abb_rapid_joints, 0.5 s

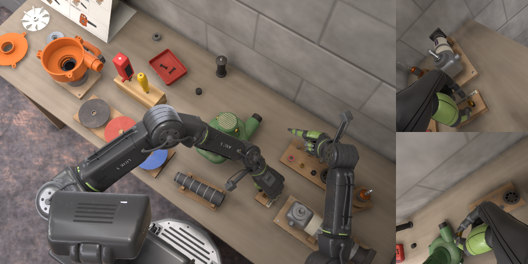R joints 63 44 -48 82 82 -78 97, 591 -191 213, 2 88 -48, 52 -42 -74, 0, tips 15 35 124, 16 56 125, 7 45 63, -10 43 56, -22 42 51. L joints 107 -22 -145 71 18 22 96, 411 -201 63, 0 0 -100, 10 100 0, 12, tips 15 -28 125, 15 -65 125, 7 -44 74, -10 -41 66, -21 -39 59. Torso joints 449. Base. Camera 93 -218 1363, 27 23 -93, 54 -84 -5
T_ROB_R: MoveAbsJ [63.5,44.1,-47.8,82.1,81.5,-78.4,97.4], vmax, fine, tool0;
T_ROB_R: g_MoveTo 0.2;
T_ROB_R: Set_thumb [14.9,35.4,123.8];
T_ROB_R: Set_index [16.0,56.2,125.1];
T_ROB_R: Set_middle [6.8,45.1,62.6];
T_ROB_R: Set_ring [-10.4,42.5,55.8];
T_ROB_R: Set_little [-22.0,41.8,50.6];
T_ROB_L: MoveAbsJ [107.3,-22.1,-145.3,71.1,18.3,22.4,95.7], vmax, fine, tool0;
T_ROB_L: g_MoveTo 11.9;
T_ROB_L: Set_thumb [15.5,-27.8,124.5];
T_ROB_L: Set_index [15.0,-65.4,125.4];
T_ROB_L: Set_middle [6.6,-44.0,74.1];
T_ROB_L: Set_ring [-9.6,-40.6,65.7];
T_ROB_L: Set_little [-21.4,-38.7,59.5];
Set_torso [449.0];
Set_base [0.0,0.0,0.0];

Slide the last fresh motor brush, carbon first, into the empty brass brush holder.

T_ROB_R: MoveAbsJ [63.6,44.1,-47.7,82.1,81.6,-78.5,97.4], vmax, fine, tool0;
T_ROB_R: g_MoveTo 0.0;
T_ROB_R: Set_thumb [16.0,47.8,119.5];
T_ROB_R: Set_index [18.1,43.7,120.1];
T_ROB_R: Set_middle [6.7,44.6,63.3];
T_ROB_R: Set_ring [-10.1,42.4,56.0];
T_ROB_R: Set_little [-21.6,41.8,50.5];
T_ROB_L: MoveAbsJ [102.7,-21.4,-143.9,69.4,10.7,20.3,99.6], vmax, fine, tool0;
T_ROB_L: g_MoveTo 12.0;
T_ROB_L: Set_thumb [15.4,-27.9,124.5];
T_ROB_L: Set_index [14.8,-65.2,125.3];
T_ROB_L: Set_middle [6.5,-44.0,74.2];
T_ROB_L: Set_ring [-9.7,-40.3,65.2];
T_ROB_L: Set_little [-21.2,-38.7,59.6];
Set_torso [447.8];
Set_base [0.1,0.2,0.0];
